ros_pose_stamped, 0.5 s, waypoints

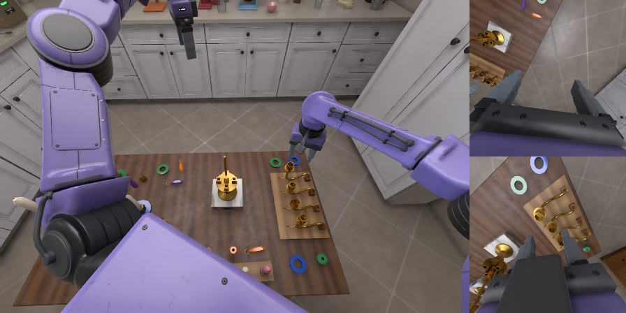R 547 11 238, 2 -6 -100, 12 -99 6, 51. L 580 460 487, 0 0 -100, 64 77 0, 94. Base. Head 29 54. Camera 114 35 746, 51 28 -81, 48 -88 0
right_pose: {position: {x: 0.5474, y: 0.0107, z: 0.2382}, orientation: {x: 0.998, y: 0.061, z: 0.008, w: 0.028}}
right_gripper: {position: 0.0515}
left_pose: {position: {x: 0.5804, y: 0.4600, z: 0.4867}, orientation: {x: 0.341, y: 0.940, z: 0.000, w: 0.000}}
left_gripper: {position: 0.0940}
base: {forward: 0.0000, left: 0.0000, turn_left: 0.000}
head: {pan: 0.498, tilt: 0.948}

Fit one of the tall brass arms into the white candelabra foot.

right_pose: {position: {x: 0.5655, y: 0.0272, z: 0.1629}, orientation: {x: 0.997, y: 0.069, z: 0.014, w: 0.029}}
left_pose: {position: {x: 0.5802, y: 0.4598, z: 0.4869}, orientation: {x: 0.341, y: 0.940, z: -0.001, w: 0.000}}
head: {pan: 0.497, tilt: 0.948}
